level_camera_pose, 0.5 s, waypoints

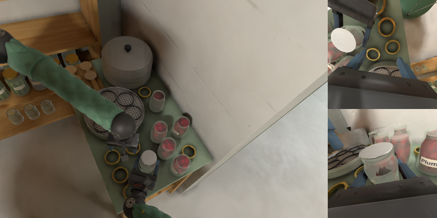R 80 929 315, 23 17 96, 97 0 -24, 77. L -34 846 329, 0 100 0, -100 0 7, 86. Base. Camera 1811, 14 83 54, 99 -16 0
R520732329523517596597500476077 L492712332500600500400500507086 B500500500

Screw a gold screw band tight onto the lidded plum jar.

R520732329524517596597500476068 L479725334500600500400500507086
